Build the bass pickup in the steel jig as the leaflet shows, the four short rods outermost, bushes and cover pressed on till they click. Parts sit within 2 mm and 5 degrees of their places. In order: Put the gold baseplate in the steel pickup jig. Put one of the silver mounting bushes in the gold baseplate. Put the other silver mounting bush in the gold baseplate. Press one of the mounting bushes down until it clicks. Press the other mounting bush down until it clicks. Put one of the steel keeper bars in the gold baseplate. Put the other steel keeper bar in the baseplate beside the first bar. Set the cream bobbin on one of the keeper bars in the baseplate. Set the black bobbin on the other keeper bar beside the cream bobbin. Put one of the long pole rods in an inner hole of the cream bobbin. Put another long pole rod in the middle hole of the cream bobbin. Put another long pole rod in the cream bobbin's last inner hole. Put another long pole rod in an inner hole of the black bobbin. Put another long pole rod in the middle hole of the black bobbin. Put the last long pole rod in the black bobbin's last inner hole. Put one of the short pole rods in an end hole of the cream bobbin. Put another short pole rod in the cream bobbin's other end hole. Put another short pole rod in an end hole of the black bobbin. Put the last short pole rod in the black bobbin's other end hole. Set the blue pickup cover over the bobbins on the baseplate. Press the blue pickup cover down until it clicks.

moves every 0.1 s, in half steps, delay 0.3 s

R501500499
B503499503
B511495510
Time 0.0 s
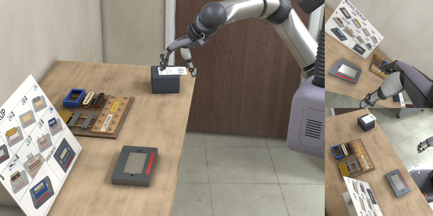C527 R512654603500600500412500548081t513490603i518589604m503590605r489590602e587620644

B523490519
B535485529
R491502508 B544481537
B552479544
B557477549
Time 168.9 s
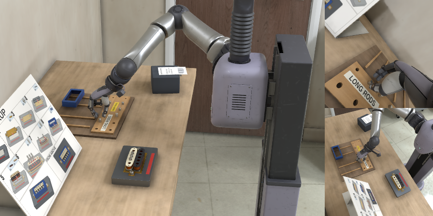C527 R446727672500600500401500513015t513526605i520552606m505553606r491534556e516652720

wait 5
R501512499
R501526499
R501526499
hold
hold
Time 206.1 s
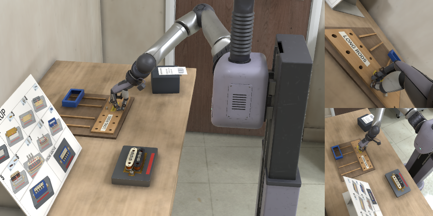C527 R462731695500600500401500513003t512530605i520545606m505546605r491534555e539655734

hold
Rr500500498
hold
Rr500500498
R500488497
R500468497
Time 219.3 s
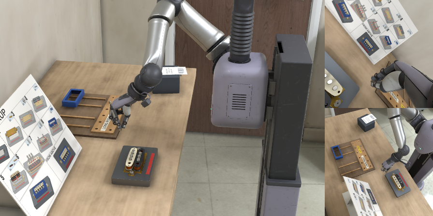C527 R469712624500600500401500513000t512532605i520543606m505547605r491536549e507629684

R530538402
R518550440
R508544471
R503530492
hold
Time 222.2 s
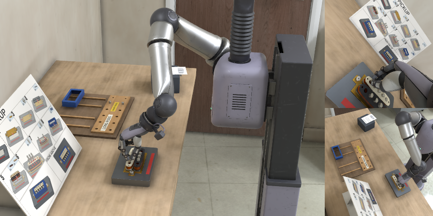C527 R478721595496600499401496512000t514534604i520546606m505547606r491536549e503635655

R500508500
R500508500
R500508500
hold
hold
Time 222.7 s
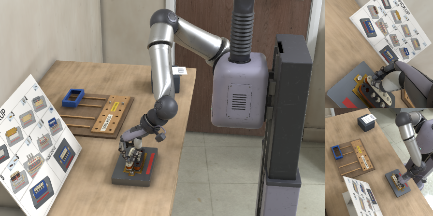C527 R478723594495600499401495512000t514534604i520546606m505547606r491536549e503635654

hold
R501500499
R503496500
R503492500
R501490499
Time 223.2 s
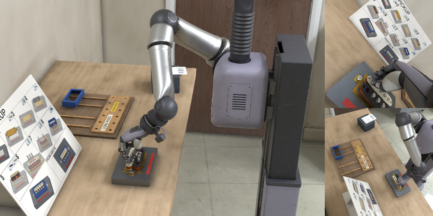C527 R477723594495600499401495512000t514534604i520546606m505547606r491536549e503636653

hold
R500494500
hold
hold
hold
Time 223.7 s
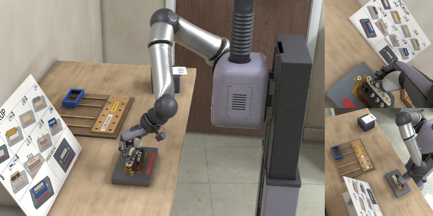C527 R478722594495600499401495512000t514534604i520546606m505547606r491536549e503635654

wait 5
R501500499503500503500
R501500499507500505500
R500500497511500506500
R500500497512500508500
R500502497
R500504500
R500504500
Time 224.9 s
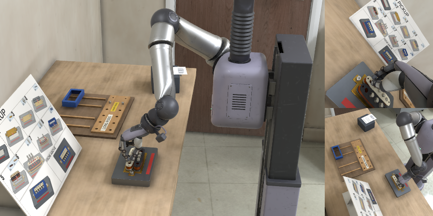C527 R478722594493600502401493512000t514534604i520546606m505547606r491536549e504635652

R500506500
R500508500e493512501
R500508500e488516505
Re490514507
hold
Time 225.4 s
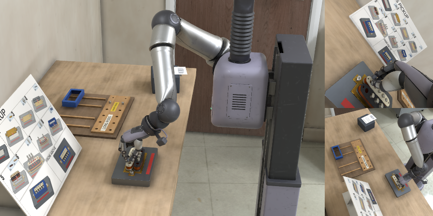C527 R477723594491599505401490512000t514534604i520546606m505547606r491536549e504635650

hold
hold
hold
hold
R503500500
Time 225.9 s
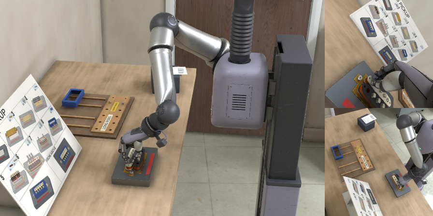C527 R477724594491599505401490512000t514534604i520546606m505547606r491536549e503637650

hold
hold
hold
Rt499506498m500496498
R500498500t499503499i499498499m500498499r500499501
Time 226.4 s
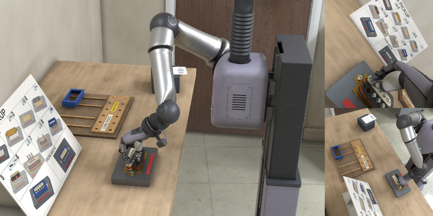C527 R477724594491599505401490512000t514534604i520546606m505547606r491536549e503637650

Rt499497499i500503499m501502499r500499504
R500492500t499493500i500506499m501505500r500499505
R501474501t499492500i500506500m501505500r500500505
R500456508t500493500i500505500m500505500r500499503
R494444538t500497500i500502500m500502500
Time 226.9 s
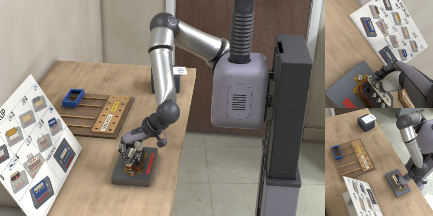C527 R477724594491599505401490512003t513532604i520548605m505548605r491535551e503637650

R487446574499500499500
R481462610
R475480630499500496500
R475494642
R475498645499500496500
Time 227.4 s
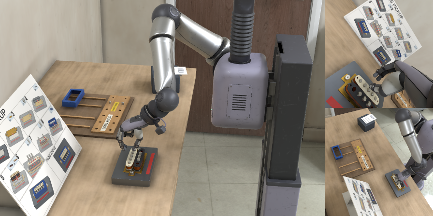C527 R476715601491599505401491512015t513525604i520553605m505553605r491534555e504633658

R475500645
R475500645499502496500
R475500645499502496500
R475500645499502496500e563522638
R475500645499500496500
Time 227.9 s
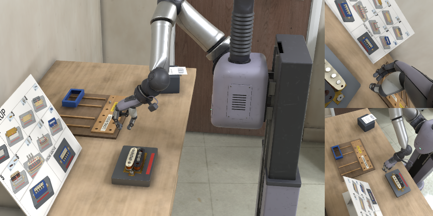C527 R471714630493600504401493512015t513526604i520553605m505553605r491534555e508628685

R477500645499500496500
R480498645497500497500
R485498644497502497500
R489498645e600556593
R492500645499500496500e599564583
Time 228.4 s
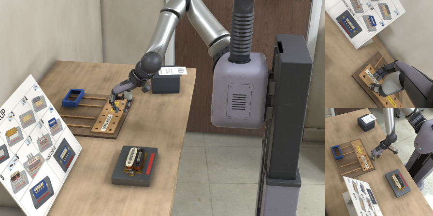C527 R466714661497600502401496512015t513526604i520553605m505553605r491534555e522632712

R494500646e597574571
R498506640500500497500e593590564
R500534622500500497500e571602552
R502564598
R503578562
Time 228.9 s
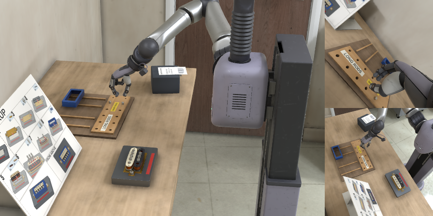C527 R464714691499600500401499513015t513526604i520553605m505553605r491534555e542644731

R501572531501500499500
R501548507
hold
hold
hold
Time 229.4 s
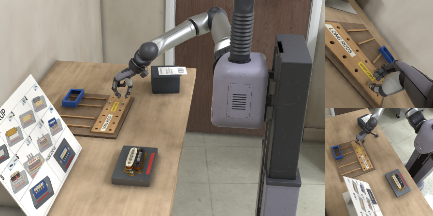C527 R464726707500600500401500513015t513526604i520553605m505553605r491534555e552659738

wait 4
R499498499
hold
hold
R500498497
hold
hold
hold
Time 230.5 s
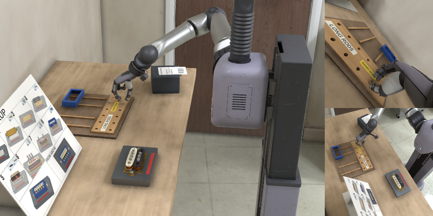C527 R464727707500600500401500513015t513526604i520553605m505553605r491534555e551659738

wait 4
R500514497
R499526499
R499526499
R499516499
hold
hold
hold
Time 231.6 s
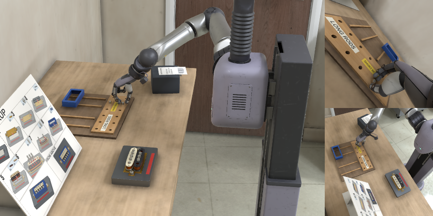C527 R464731707500600500401500513015t513526604i520553605m505553605r491534555e549659737

Rt500504500i500496500m500496500
R501498499m500495500
Rt500504500i500495500m500495500
Rt500504500i500495500m500495500
Rt500504500i500495500m500495500
Rt500504500i500495500m500495500
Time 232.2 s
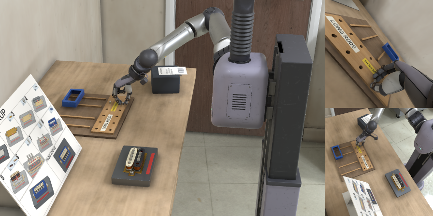C527 R464731707500600500401500513008t513529604i520550605m505550605r491534555e549659737

Rt500501499i499499499m500499499
Rt501506498i499498499m499498498r500500499
Rt501507498r500500497
Rt501508498i499497499m500497499
Rt500506498i499496499
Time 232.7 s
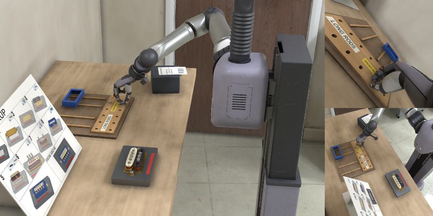C527 R464731707500600500401500513003t513530605i520546606m506546606r491534555e549659737

Rr500500498
Rr500500498
hold
Rr500501498
R501488499
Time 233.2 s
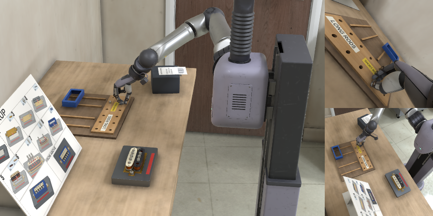C527 R464731707500600500401500513002t513531604i520546606m506546605r491534552e549659737

R500466497
R501438489
R499410472
R496404442
R493420406e459426470
R493448376e433418456
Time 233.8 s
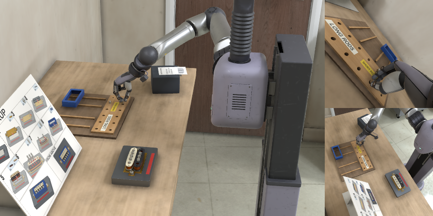C527 R464727707500600500401500513002t513531604i520546606m506545605r491535549e551659738

R494474360e412420442
R500490351e404428430
R506498349
R516500348
R524500351
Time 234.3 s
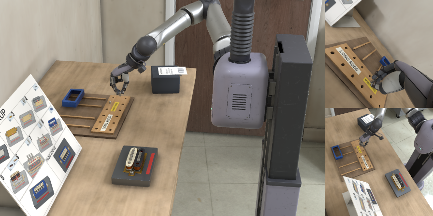C527 R463713689500600500401500513002t513531604i520546606m506545605r491535549e542645731

R533500351
R538500355
R545500356e432472392
R552500358
R559500360
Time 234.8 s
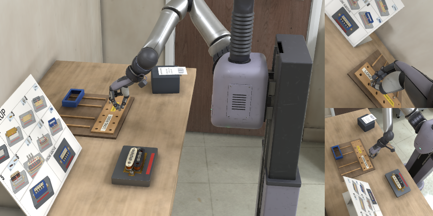C527 R465713659500600500401500513002t513531604i520546606m506545605r491535549e523633713

R565500363
R567506369500498500500
R567520377
R556536404
R536550438
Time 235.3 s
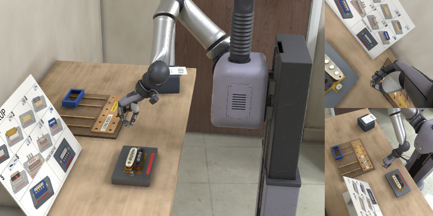C527 R475713630500600500401500513002t513531604i520546606m506545605r491535549e511627689

R517546471
R506532492
R501514499
hold
hold
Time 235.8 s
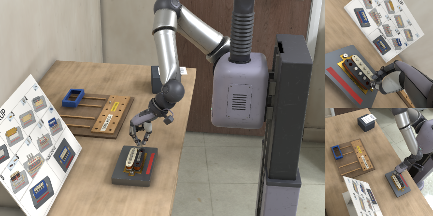C527 R485720612500600501401500512002t513531604i520546606m506545605r491535549e505629669

hold
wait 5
R501500501498500507500
R501502501497500511500
hold
R503504500
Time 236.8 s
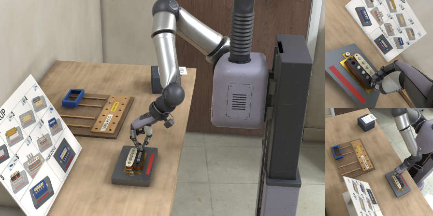C527 R485721611500600500401500512002t513531604i520546606m506545605r491535549e504630668

R500506500t499505499r500501499
R500506500
R500506500
R501506499
R501508499
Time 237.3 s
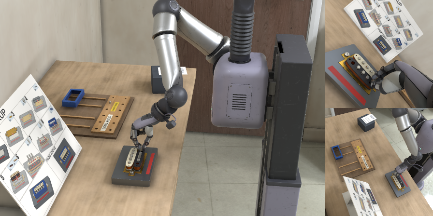C527 R485722612495600499401495512002t512531604i520546606m506545605r491535549e505630666

R500508500
hold
R500502500
hold
hold
